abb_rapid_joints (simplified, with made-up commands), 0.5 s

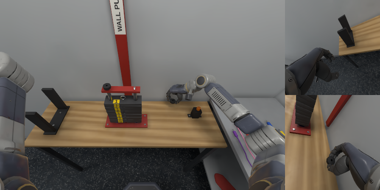R joints 44 61 -74 67 80 -62 -40, 591 -189 843, 0 0 -100, 60 80 0, 24, tips 15 27 124, 24 67 125, 6 66 125, -10 40 59, -21 40 53. L joints 31 99 96 113 -62 -98 -117, 207 547 977, 1 1 -100, -89 -45 -1, 45, tips 15 -17 125, 23 -77 126, 6 -77 125, -10 -40 66, -21 -39 60. Torso joints 562. Base. Head 0 48. Camera 113 0 1421, 67 0 -74, 0 -100 0
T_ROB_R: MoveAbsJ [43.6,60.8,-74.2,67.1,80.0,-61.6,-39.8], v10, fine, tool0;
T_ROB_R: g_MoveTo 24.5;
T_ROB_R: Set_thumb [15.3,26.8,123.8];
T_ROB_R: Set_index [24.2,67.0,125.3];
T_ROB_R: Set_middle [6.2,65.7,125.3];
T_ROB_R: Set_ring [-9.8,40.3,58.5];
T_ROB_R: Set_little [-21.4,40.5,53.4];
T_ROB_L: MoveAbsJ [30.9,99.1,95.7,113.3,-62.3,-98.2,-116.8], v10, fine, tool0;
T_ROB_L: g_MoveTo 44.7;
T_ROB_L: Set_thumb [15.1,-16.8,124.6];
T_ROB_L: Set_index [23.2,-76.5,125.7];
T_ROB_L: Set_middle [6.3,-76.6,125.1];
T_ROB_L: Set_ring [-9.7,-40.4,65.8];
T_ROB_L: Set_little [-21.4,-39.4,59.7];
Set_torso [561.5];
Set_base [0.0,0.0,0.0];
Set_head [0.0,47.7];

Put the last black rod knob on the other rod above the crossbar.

T_ROB_R: MoveAbsJ [40.7,68.0,-70.9,71.4,91.5,-75.6,-51.0], v200, fine, tool0;
T_ROB_R: g_MoveTo 9.6;
T_ROB_R: Set_thumb [17.1,47.7,117.7];
T_ROB_R: Set_index [22.5,55.6,122.2];
T_ROB_R: Set_middle [5.9,55.5,121.7];
T_ROB_R: Set_ring [-9.8,41.0,56.9];
T_ROB_R: Set_little [-21.5,41.7,50.7];
T_ROB_L: MoveAbsJ [30.9,99.2,95.6,113.2,-62.4,-98.2,-116.8], v10, fine, tool0;
T_ROB_L: g_MoveTo 44.9;
T_ROB_L: Set_thumb [14.9,-16.9,124.6];
T_ROB_L: Set_index [23.1,-76.9,125.7];
T_ROB_L: Set_middle [6.1,-76.5,125.0];
T_ROB_L: Set_ring [-9.8,-40.3,65.5];
T_ROB_L: Set_little [-21.2,-39.4,59.7];
Set_torso [560.7];
Set_base [0.0,-0.1,0.0];
Set_head [0.1,47.7];
